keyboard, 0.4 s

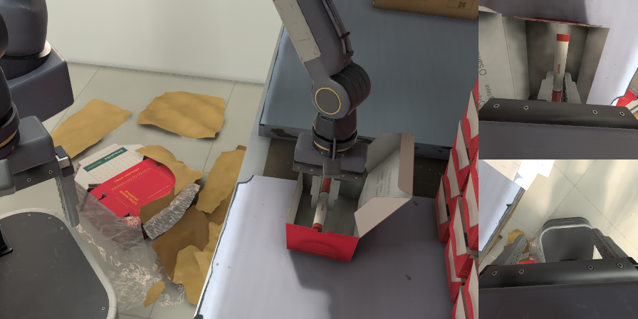R -224 431 400, 0 100 0, -82 0 -57, 110. L 158 659 703, 0 100 0, -97 0 25, 16. Camera 709, 1 63 78, 100 -2 0

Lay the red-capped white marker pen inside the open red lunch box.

L> f30 z20
